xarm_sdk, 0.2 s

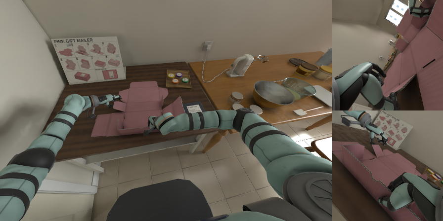R 453 0 37, -6 28 -96, 99 11 -3, 0, tips 16 26 104, 17 35 101, 4 34 101. L 662 185 51, 35 -34 -87, -31 84 -45, 29, tips 13 -11 90, 13 -68 92, 5 -36 62. Base. Head -11 43. Camera 152 -15 580, 60 -14 -79, -19 -98 3
right.set_servo_cartesian([453.3, -0.4, 37.1, -178.1, -16.3, 95.9])
right.set_gripper_position(0)
right.move_thumb(16.0, 26.2, 103.6)
right.move_index(16.9, 34.8, 101.2)
right.move_middle(3.9, 34.3, 100.7)
left.set_servo_cartesian([661.9, 184.9, 51.4, -152.6, 11.0, -154.0])
left.set_gripper_position(302)
left.move_thumb(12.8, -11.1, 90.5)
left.move_index(13.0, -68.2, 91.6)
left.move_middle(5.2, -36.4, 62.4)
base.move(0.0, 0.0, 0.0)
head.move(-11.0, 43.4)

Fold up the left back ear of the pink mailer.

right.set_servo_cartesian([453.8, -0.3, 25.3, -177.9, -16.0, 95.7])
right.move_thumb(17.7, 61.8, 84.1)
right.move_index(15.3, 20.2, 91.4)
right.move_middle(4.9, 28.6, 97.4)
left.set_servo_cartesian([665.5, 175.6, 54.8, -150.9, 12.3, -154.7])
left.set_gripper_position(299)
left.move_thumb(15.0, -12.0, 90.0)
left.move_index(13.0, -68.2, 91.7)
left.move_middle(5.2, -36.4, 62.7)
base.move(0.1, 0.0, 0.0)
head.move(-10.8, 43.4)
